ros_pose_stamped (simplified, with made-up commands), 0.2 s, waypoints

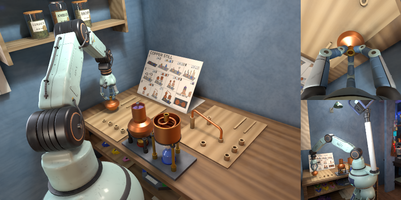R 404 -452 878, 0 1 -100, 96 27 1, 15, tips 0 -17 147, 13 8 147, -13 8 146. Base. Camera -579 149 1472, 64 -59 -49, -71 -70 -8
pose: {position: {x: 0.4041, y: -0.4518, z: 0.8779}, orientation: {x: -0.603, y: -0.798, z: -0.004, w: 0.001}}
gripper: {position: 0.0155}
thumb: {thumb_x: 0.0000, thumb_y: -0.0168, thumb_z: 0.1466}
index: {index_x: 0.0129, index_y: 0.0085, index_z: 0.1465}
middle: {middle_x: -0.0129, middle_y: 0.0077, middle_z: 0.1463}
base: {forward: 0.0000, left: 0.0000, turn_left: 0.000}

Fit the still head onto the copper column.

pose: {position: {x: 0.3487, y: -0.4372, z: 0.9426}, orientation: {x: -0.644, y: -0.765, z: -0.004, w: 0.003}}
gripper: {position: 0.0007}
thumb: {thumb_x: 0.0000, thumb_y: -0.0028, thumb_z: 0.1396}
index: {index_x: -0.0041, index_y: -0.0035, index_z: 0.1355}
middle: {middle_x: 0.0031, middle_y: -0.0023, middle_z: 0.1363}
base: {forward: -0.0003, left: 0.0002, turn_left: 0.000}
